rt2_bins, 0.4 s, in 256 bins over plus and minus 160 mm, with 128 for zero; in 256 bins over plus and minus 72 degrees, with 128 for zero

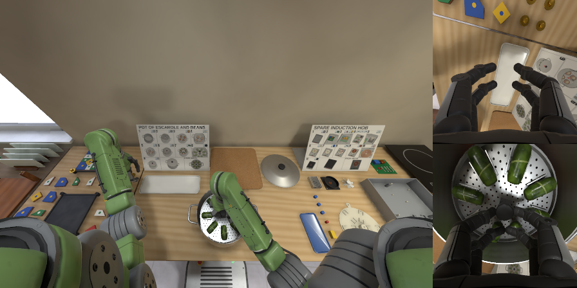R 315 -24 132, 0 0 -100, -36 93 0, 26, tips 18 -21 147, 18 21 146, -18 8 142, -18 -7 142. L 453 407 190, 0 0 -100, 98 21 0, 29, tips 19 22 146, 18 -23 146, -18 -22 146, -18 22 146. Base. Head 0 49. Camera 111 1 824, 65 0 -76, 0 -100 0

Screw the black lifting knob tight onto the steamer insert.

0 128 118 128 128 128 52 233 128 125 129 128 131 130 128 131 130 128 124 129 128 128 128 128 128 128 196 128 128 128 128 128 128 128 128 128 128 128 128 128 128 128 128 128
